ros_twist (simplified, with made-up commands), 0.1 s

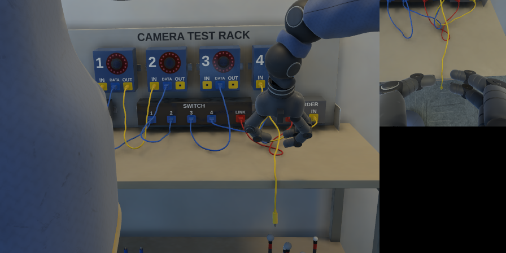R 549 -565 914, 51 -11 -86, -22 -98 0, 27, tips 0 -26 158, 15 24 160, -15 24 160. Camera -501 -284 1294, 95 -5 -30, -6 -100 -3

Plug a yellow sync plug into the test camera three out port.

twist: {linear: {x: -0.011, y: -0.001, z: -0.108}, angular: {x: 0.03, y: -0.05, z: 0.22}}
gripper: {position: 0.028}
thumb: {thumb_x: 0.000, thumb_y: 0.000, thumb_z: 0.000}
index: {index_x: 0.000, index_y: 0.000, index_z: 0.000}
middle: {middle_x: 0.000, middle_y: 0.000, middle_z: 0.000}
